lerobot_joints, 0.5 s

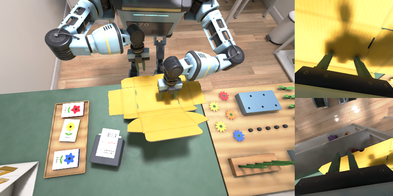R joints 121 25 -95 138 -107 85 -68, 338 -47 35, 20 12 -97, -3 99 12, 23. L joints 104 28 -76 109 -117 98 -98, 508 97 16, 23 3 -97, -11 99 0, 66. Torso joints 329. Base. Camera 826 -35 707, -41 3 -91, 0 100 4
{"right_j1.pos": 121.5, "right_j2.pos": 25.3, "right_j3.pos": -94.6, "right_j4.pos": 137.9, "right_j5.pos": -107.5, "right_j6.pos": 85.2, "right_j7.pos": -67.6, "right_grip.pos": 21, "left_j1.pos": 104.3, "left_j2.pos": 28.1, "left_j3.pos": -76.3, "left_j4.pos": 109.2, "left_j5.pos": -116.6, "left_j6.pos": 98.3, "left_j7.pos": -97.7, "left_grip.pos": 60, "t1.pos": 328.6, "forward.pos": 0.0, "left.pos": 0.0, "turn_left.pos": 0.0}

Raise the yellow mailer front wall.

{"right_j1.pos": 121.5, "right_j2.pos": 25.4, "right_j3.pos": -94.6, "right_j4.pos": 137.6, "right_j5.pos": -107.8, "right_j6.pos": 85.0, "right_j7.pos": -68.0, "right_grip.pos": 14, "left_j1.pos": 102.7, "left_j2.pos": 28.0, "left_j3.pos": -77.6, "left_j4.pos": 107.7, "left_j5.pos": -117.9, "left_j6.pos": 96.4, "left_j7.pos": -98.3, "left_grip.pos": 60, "t1.pos": 327.8, "forward.pos": 0.1, "left.pos": 0.2, "turn_left.pos": 0.0}
